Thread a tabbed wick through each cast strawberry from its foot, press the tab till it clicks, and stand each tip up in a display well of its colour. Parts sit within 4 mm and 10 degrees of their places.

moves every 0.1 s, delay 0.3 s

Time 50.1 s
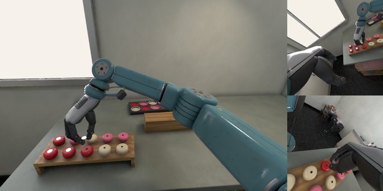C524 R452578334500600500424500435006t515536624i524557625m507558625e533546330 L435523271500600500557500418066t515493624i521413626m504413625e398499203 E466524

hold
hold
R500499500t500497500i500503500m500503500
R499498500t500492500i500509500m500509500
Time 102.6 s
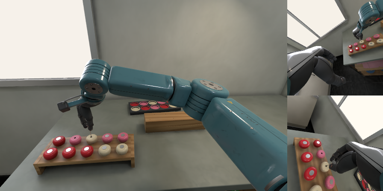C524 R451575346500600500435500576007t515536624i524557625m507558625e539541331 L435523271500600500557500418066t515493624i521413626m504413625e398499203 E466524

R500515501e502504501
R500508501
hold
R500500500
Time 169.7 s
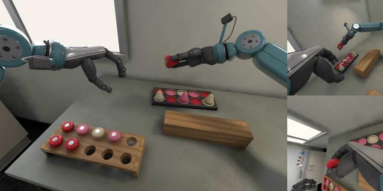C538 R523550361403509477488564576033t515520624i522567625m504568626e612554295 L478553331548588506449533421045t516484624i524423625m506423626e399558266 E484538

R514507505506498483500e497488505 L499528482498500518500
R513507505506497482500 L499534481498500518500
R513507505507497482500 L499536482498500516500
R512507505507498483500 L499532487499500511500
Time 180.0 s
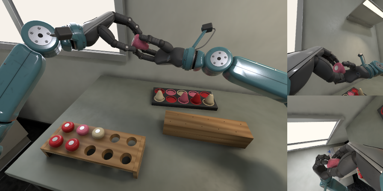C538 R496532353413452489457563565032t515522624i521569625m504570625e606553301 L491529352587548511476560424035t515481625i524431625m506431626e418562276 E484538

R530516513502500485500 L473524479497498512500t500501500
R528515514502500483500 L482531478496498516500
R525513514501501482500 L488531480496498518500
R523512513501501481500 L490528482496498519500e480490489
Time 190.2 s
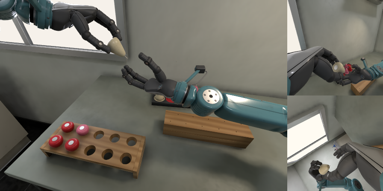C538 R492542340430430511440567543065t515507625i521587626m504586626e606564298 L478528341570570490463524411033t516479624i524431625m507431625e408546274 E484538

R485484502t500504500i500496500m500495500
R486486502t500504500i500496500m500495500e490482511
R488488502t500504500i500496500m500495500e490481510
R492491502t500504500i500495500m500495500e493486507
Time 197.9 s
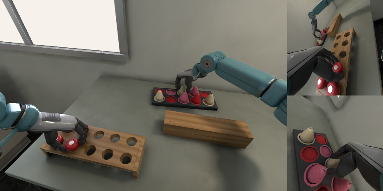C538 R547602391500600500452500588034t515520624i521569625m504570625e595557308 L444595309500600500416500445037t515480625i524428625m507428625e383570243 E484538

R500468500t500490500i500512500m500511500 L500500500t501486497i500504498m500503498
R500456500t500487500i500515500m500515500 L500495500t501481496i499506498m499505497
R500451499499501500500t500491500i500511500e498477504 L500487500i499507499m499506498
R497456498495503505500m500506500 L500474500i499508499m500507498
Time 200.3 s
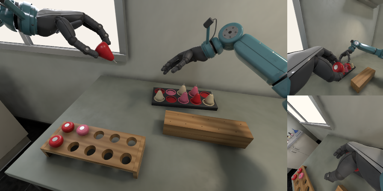C538 R523561367422541453473545585066t515506624i521587626m504587625e598553307 L471530340572568488461526412033t515478624i524430626m506430625e404549271 E484538

R489497488488506513500
R489497488487507513500
R489497488487507513500
R488497488488506513500
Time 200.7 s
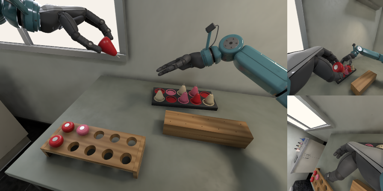C538 R517559362412515456470555578066t515506624i521587626m504587625e602558303 L472528341574567489463526411033t515478624i524430626m506430625e406548272 E484538

R487497487488506513500
R487497486487506513500
R487496486487506513500
R486496485488507514500e507505491
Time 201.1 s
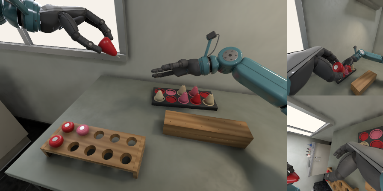C538 R512556357407490464467563570066t515506624i521587626m504587625e606562299 L472528341574567489463526411033t515478624i524430626m506430625e406548272 E484538

R484496484488507513500
R483495483488506513500
R482494483488506513500
R480493482487507513500
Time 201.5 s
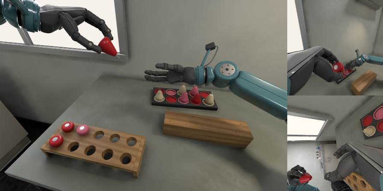C538 R506554351408466478460569561066t515506624i521587626m504587625e609565295 L472528341574567489463526411033t515478624i524430626m506430625e406548272 E484538

R478491481487507513500
R476488482488506513500
R475485485489506513500
R477485491491504510500
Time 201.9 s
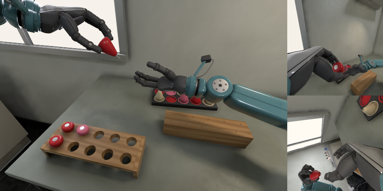C538 R498550344416446496452571551066t515506624i521587626m504587625e610566293 L472528341574567489463526411033t515478624i524430626m506430625e406548272 E484538

R482488496495503505500
R490494499
R497498500499500500500
hold
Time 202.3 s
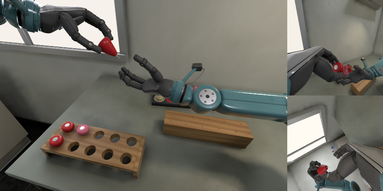C538 R489544339426434510444570544066t515506624i521587626m504587625e606556300 L472528341574567489463526411033t515478624i524430626m506430625e406548272 E484538

hold
R497496501t501504500i500498500m500497500
R493493501t501506500i500496500m500495500
R489490502t500506500i500496500m500495500
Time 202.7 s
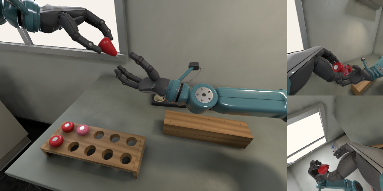C538 R487543339426433512444570544066t515506624i521587626m504587625e604554302 L472528341574567489463526411033t515478624i524430626m506430625e406548272 E484538

R486487503t500505500i500495500m500495500
R485485503t500505500i500495500m500495500
R484485502t500504500i500495500m500495500
R485486502t500504500i500495500m500495500
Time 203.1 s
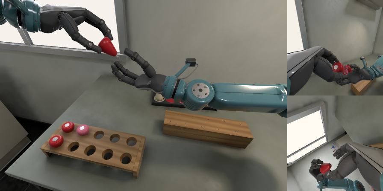C538 R484539340426433511444570544057t515511624i521583626m504583625e602551304 L472528341574567489463526411033t515478624i524430626m506430625e406548272 E484538

R487489502t500504500i500495500m500495500e487484508
R491492502t500504500i500495500m500495500e491486505
R494494501t500504500i500494500m500495500e494490503 Lt501484497i498509498m500507498
Rt500504500i500494500m500495500
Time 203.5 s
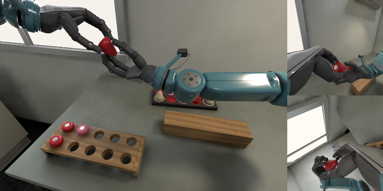C538 R477533340426433511444570544046t515516624i521577626m504577625e596545309 L472528341574567489463526411033t515478624i524430626m506430625e406548272 E484538

Rt500504500i500494500m500495500
Rt500499500i500497500m500495500
Rt500505499i500496499m500499499
Rt500512498i500493498m500497498 Lt501488498i499506499m500505499
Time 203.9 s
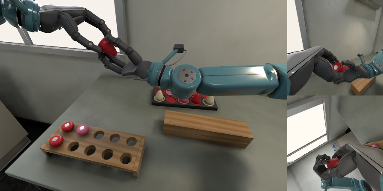C538 R475531341426434511444570544036t515520624i521571626m504571626e593541310 L472528341574567489463526411033t515479624i523430625m506430625e406548272 E484538

Rt501517496i500490497m500496498 L499500501t500496499i500502499m500502499
R501501500t501516497 L497498501t500501500i500499500m500499500
R508507500t501516497i499489498m500494499 L491492502t500501500i500499500
R517515500501500499500t501515497m500493498 L484489502t500502500i500498500m500498500
R523518503504498496500 L477498497500500502500t500504500i500495500m500495500
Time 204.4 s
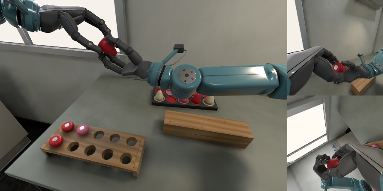C538 R475531341426434511444570544033t515522624i522569625m504570625e593541310 L472528341574567489463526411035t515479625i523430625m507430625e406548272 E484538

R524518507507496492500i499489497 L473511493501500505500i500494500m500494500
R522517512509495488500 L477527489502500511500
R521515515511495486500 L485537486502499515500
R520513515511494486500 L490539485502499517500
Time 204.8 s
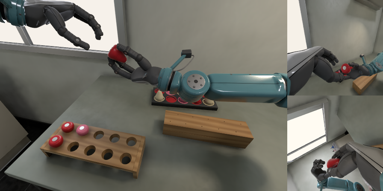C538 R482537342423436507446571546032t515522624i521569626m504569625e599546307 L464527340572568489462526411041t515482625i523426625m507426625e404546271 E484538

R519511514511494486500 L491534487502500517500e485504487
R516510513511494486500 L493531488502500518500
R515509512512494486500 L493529489502499518500
R514508511511494486500 L493529489502499518500
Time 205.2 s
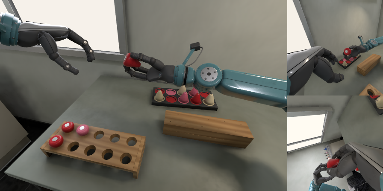C538 R491544347412453492456573553032t515521624i521568626m504569625e605552302 L457542335556583492458520411045t515483624i523423625m507423625e396551266 E484538

R513507511511494486500 L493530489503499518500
R512506510511494486500 L493533488503500518500
R511507509511494486500 L493536488502500517500
R511506509511494486500 L493539489502499515500
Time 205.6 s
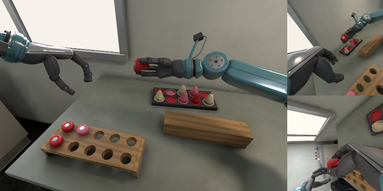C538 R497549352406475477466571562032t515521624i521568626m504569625e606553301 L453556330532595496455511411045t515483624i523423625m507423625e392552261 E484538

R510506509511494486500 L493540490502499514500
R510506509511494486500 L495533492501500510500
R510505509511494486500 L498523496501500505500
R509505508512494486500 L499513498
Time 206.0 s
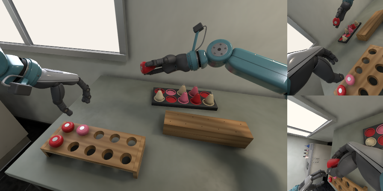C538 R502553356406500466474566571032t515521624i521568626m504569625e605550302 L449572325508600499455503411045t515483624i523423625m507423625e388555257 E484538

R508505507512494486500
R509505508511494486500 L500500500
R509505508511494486500
R509505508511494486500
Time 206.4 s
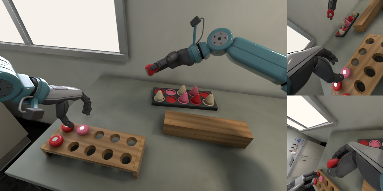C538 R506556359412525460480557580032t515521624i521568626m504569625e602547305 L447581323500600500455501411045t515483624i523423625m507423625e387559255 E484538

R509505507511495486500
R508506507511495486500e495489503
R508506507511494486500e495488503
R509506507511494486500 Le499497500
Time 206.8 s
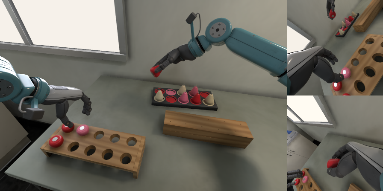C538 R511559362424549458483547587032t515521624i521568626m504569625e599543307 L447581323501600500455501411045t515483624i523423625m507423625e387559255 E484538

R509506508512494486500
R509506508512494486500
R510508507511494486500
R510509508511494486500
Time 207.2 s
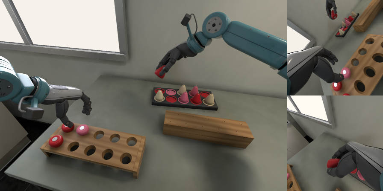C538 R515563366440571463484535592032t515521624i521568626m504569625e597539308 L447580323501600500455501411045t515483624i523423625m507423625e387558255 E484538

R511509508511494486500
R511510509511494486500
R511511509511494486500
R512513509511494486500
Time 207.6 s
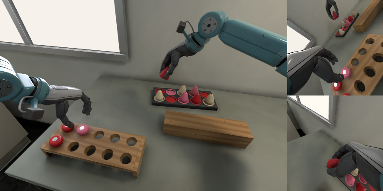C538 R520567370459587472481522596032t515521624i521568626m504569625e595537309 L447581323501600500455501411045t515483624i523423625m507423625e387558255 E484538

R513515509511494486500
R513518509511494486500
R512521509511494487500
R509522506509495490500t500516496m501495498
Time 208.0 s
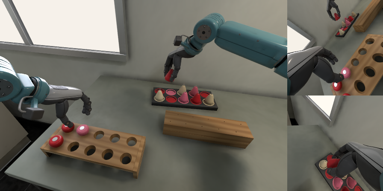C538 R526573374481597485475510596032t515521624i521568626m504569625e595536309 L447581323501600500455501411045t515483624i523423625m507423625e387558255 E484538

R505520503506497493500
R502512502
hold
hold
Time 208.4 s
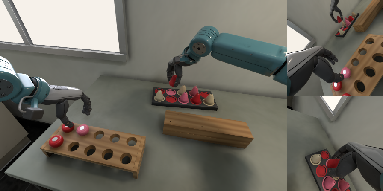C538 R531582378498600499469501595032t515521624i521568626m504569625e596538309 L447581323501600500455501411045t515483624i523423625m507423625e387558255 E484538

hold
R500508499 L500510500
R499519499e502504499 L499520500
R499529499e502507499 L499526500
R499533499 L500526500
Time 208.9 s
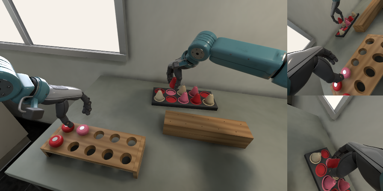C538 R532584378500600500468500595032t514521624i521568626m504569625e596540309 L447581323501600501455501411045t515483624i523423625m507423625e387559254 E484538

R500531499 L501521500
R500524500 L500514500
R500516500 L499507500
R500510500
